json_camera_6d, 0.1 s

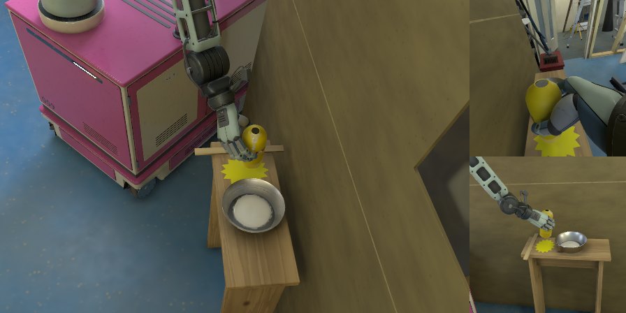R 46 -27 1074, 67 51 55, -24 84 -49, 48, tips 13 8 104, 18 68 105, 4 70 106, -10 68 102, -23 63 91. Camera 1496, 9 -61 -79
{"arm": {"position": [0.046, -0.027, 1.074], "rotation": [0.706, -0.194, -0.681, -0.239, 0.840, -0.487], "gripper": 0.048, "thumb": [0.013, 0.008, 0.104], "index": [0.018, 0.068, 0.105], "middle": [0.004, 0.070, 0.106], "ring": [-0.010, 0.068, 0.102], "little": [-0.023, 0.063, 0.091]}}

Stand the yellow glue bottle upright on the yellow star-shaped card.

{"arm": {"position": [0.038, -0.025, 1.099], "rotation": [0.733, -0.279, -0.620, -0.189, 0.792, -0.581], "gripper": 0.034, "thumb": [0.015, 0.033, 0.100], "index": [0.017, 0.054, 0.103], "middle": [0.004, 0.061, 0.104], "ring": [-0.011, 0.064, 0.101], "little": [-0.023, 0.063, 0.091]}}
